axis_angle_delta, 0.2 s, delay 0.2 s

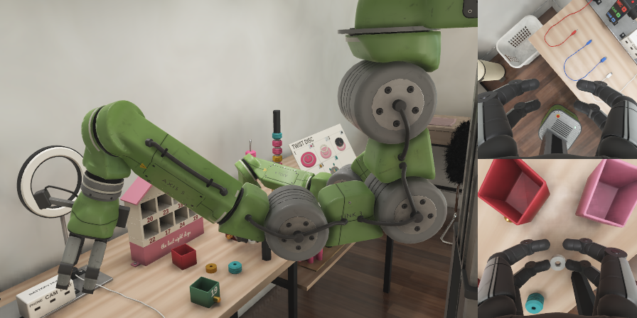R 497 -294 30, 5 -9 -99, -92 -40 0, 17, tips 18 -17 130, 18 15 130, -18 19 131, -18 -19 131. L 517 400 308, 29 19 -94, 54 -84 0, 52, tips 18 34 133, 18 -33 133, -18 -34 133, -18 34 133. Base. Camera 40 833 674, 38 -88 -29, -92 -39 -4

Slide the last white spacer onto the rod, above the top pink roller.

right position: 1.4 -4.6 8.6; rotation: 0.03 0.02 1.00 9.0; gripper: 1.9; thumb: 0.0 0.0 0.1; index: 0.0 0.3 0.1; middle: 0.0 -0.3 -0.1; ring: 0.0 0.2 0.0
left position: 0.0 0.0 0.0; gripper: 5.2; thumb: 0.0 0.0 0.0; index: 0.0 0.0 0.0; middle: 0.0 0.0 0.0; ring: 0.0 0.1 0.0
base: 0.0 0.0 0.0
